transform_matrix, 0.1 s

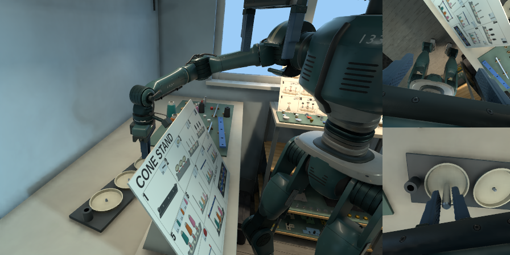R 537 -308 884, 0 -1 -100, 52 85 -1, 21. L 352 -9 1257, 0 0 -100, 0 -100 0, 110. Base. Camera 689 350 1295, -40 -81 -42, -90 43 3
right matrix: -0.855 0.519 -0.003 0.537 0.519 0.855 -0.009 -0.308 -0.002 -0.010 -1.000 0.884; gripper: 0.021
left matrix: 1.000 0.000 0.000 0.352 0.000 -1.000 0.000 -0.009 0.000 0.000 -1.000 1.257; gripper: 0.110
base: 0.000 0.000 0.000

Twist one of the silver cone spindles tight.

right matrix: -0.905 0.424 0.002 0.537 0.424 0.905 -0.010 -0.307 -0.006 -0.008 -1.000 0.884
